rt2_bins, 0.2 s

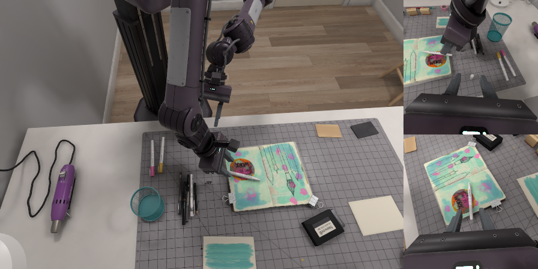R 576 -262 77, 48 25 -84, 45 -89 0, 40. L 436 -197 117, 32 -61 -73, -88 -48 1, 45. Camera 656 -494 718, -30 36 -88, 76 65 1

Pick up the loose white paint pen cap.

0 129 128 125 128 128 128 163 131 119 105 131 129 131 149
